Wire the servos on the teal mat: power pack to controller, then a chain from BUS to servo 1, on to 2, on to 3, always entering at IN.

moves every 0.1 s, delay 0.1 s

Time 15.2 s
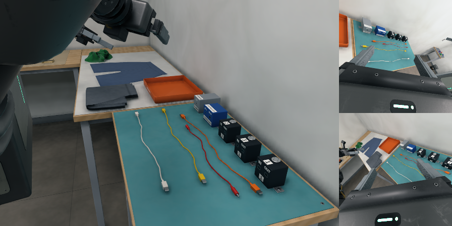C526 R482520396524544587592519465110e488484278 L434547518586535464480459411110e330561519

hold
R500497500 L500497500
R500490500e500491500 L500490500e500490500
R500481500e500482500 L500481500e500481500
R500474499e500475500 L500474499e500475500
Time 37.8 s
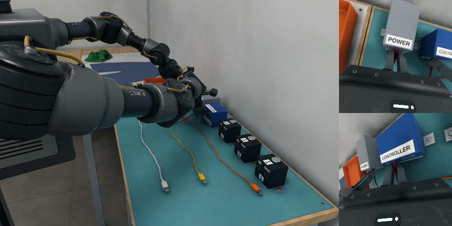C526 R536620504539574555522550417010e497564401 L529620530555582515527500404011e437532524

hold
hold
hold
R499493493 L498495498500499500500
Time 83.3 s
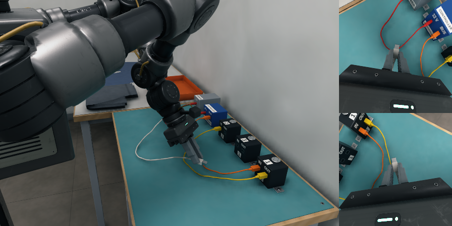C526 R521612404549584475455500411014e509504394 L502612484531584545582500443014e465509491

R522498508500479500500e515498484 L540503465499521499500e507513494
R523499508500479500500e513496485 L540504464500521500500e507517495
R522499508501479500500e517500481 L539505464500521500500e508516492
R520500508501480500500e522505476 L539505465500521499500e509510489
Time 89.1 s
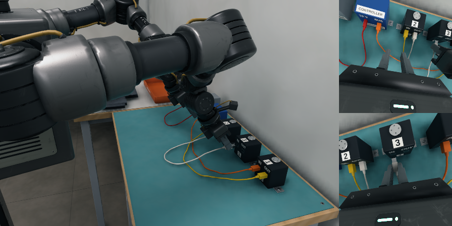C526 R549620434552584514526500403014e525522380 L523605469552584514526500403029e458510501

R503500501
R506500501
R509500502
R512500503
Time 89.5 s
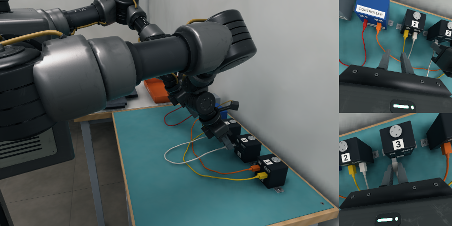C526 R551620435552584514526500403014e526523380 L523605469552584514526500403029e458510501

R512500503
R512500503
R514500504
R514501504 L501501500
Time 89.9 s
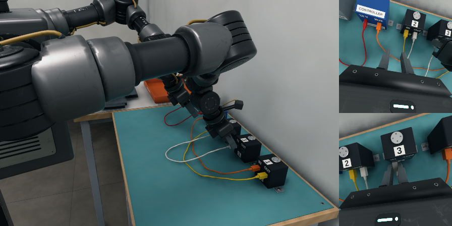C526 R554620436551585513526500403014e526523379 L522605469553584514526500403029e458510501

R512501503501500498500
R507501502
R503500501
R500500500
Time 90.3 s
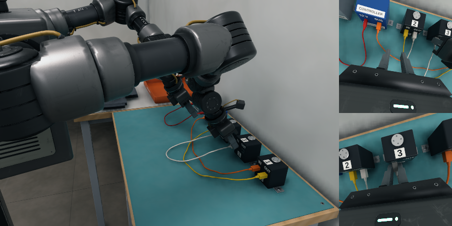C526 R554620436552584514526500403014e526524379 L522605469553584514526500403029e458510501

R499500499
R498500499
R498500499
hold
hold
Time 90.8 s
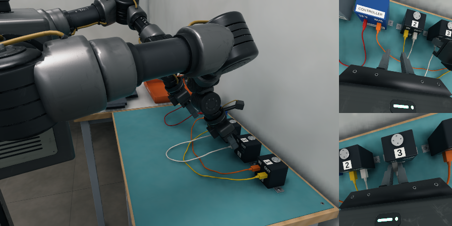C526 R554620436553584514526500403014e526523379 L523606469552584514526500403029e459510501

R498500499500500500510
R498500499500500500508
R498500500
hold
R497494500
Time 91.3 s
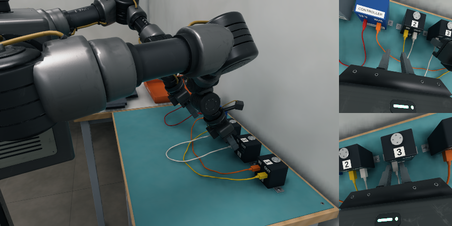C526 R554620436553583515526500403022e526524379 L523605469552584514526500403029e458510501

R494484498 L500500501
R489472495500500500504
R482462490
R476460483500500499511
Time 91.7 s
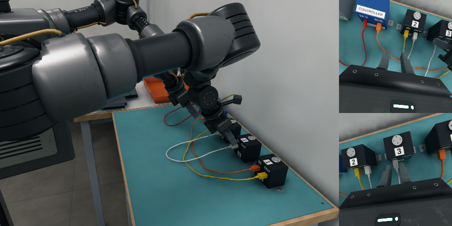C526 R550612434553583515526500403026e526517377 L523606469552584514526500403029e458510501

R472462478 L500500499
R471469476500501499505 L500500499
R474475479500501499500e494472497
R480482483500500499500e491474501
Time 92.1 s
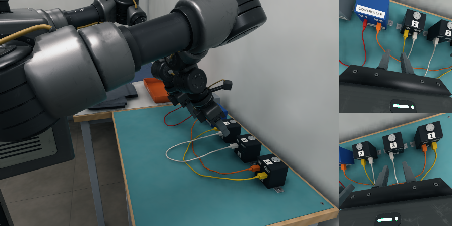C526 R540599426554582515526501403038e526505374 L523606469552584514526500403029e458510501

R486487488499500499500e492480502
R491492493
hold
R499499499500500500503
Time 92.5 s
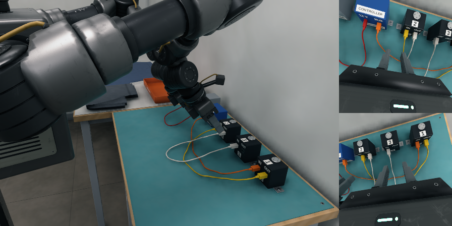C526 R535595423555582515526500403038e523500375 L523606469552584514526500403029e458510501

hold
hold
hold
hold
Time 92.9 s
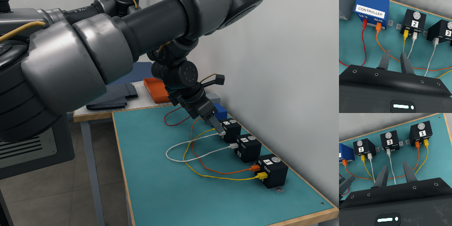C526 R535595423555582515526500403041e523500375 L523606469552584514526500403029e458510501

hold
hold
hold
R500500500
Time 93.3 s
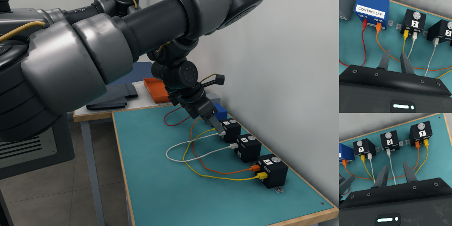C526 R536595423555582515526500403041e523500375 L523606469552584514526500403029e458510501

hold
hold
hold
hold
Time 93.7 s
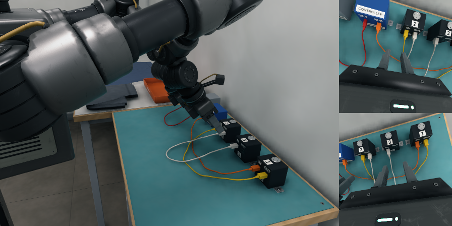C526 R536595423555582515526500403041e523500375 L523606469552584514526500403029e458510501

done
